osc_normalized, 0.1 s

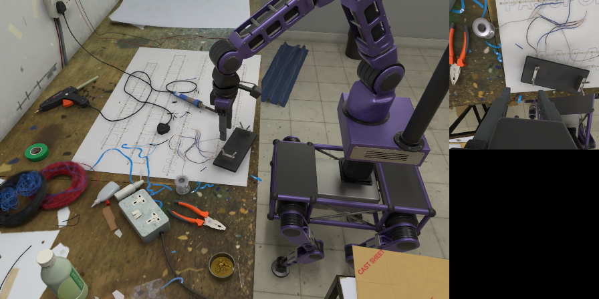R 474 237 178, 0 0 -100, -16 -99 0, 43. Camera 379 970 860, 9 -69 -72, -99 -13 0

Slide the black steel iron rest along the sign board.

[-0.005, -0.057, -0.122, 0.000, 0.002, -0.060, 0.09]
